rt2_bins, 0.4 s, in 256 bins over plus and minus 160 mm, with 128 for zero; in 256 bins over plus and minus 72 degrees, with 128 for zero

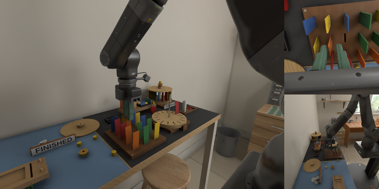R 529 58 880, 0 0 -100, -100 -1 0, 19. Base. Camera 93 339 1117, 75 -60 -28, -63 -78 0

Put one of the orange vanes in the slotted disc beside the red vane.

0 128 128 124 128 128 128 255 128 128 128
